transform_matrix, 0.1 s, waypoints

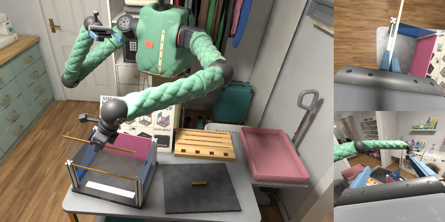R 575 -64 1402, 55 84 -7, 83 -52 20, 110. L 1005 142 1146, 6 -41 -91, -99 -14 0, 4. Base. Camera 1466 571 1767, -76 -27 -59, -37 93 5
right matrix: -0.133 0.827 0.545 0.575 0.170 -0.523 0.835 -0.064 0.976 0.204 -0.071 1.402; gripper: 0.110
left matrix: 0.124 -0.990 0.061 1.005 -0.902 -0.138 -0.409 0.142 0.413 -0.004 -0.911 1.146; gripper: 0.004
base: 0.000 0.000 0.000

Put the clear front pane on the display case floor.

right matrix: -0.134 0.827 0.545 0.575 0.171 -0.523 0.835 -0.064 0.976 0.205 -0.071 1.402
left matrix: 0.130 -0.990 0.061 1.006 -0.900 -0.144 -0.411 0.142 0.415 -0.001 -0.910 1.126; gripper: 0.000
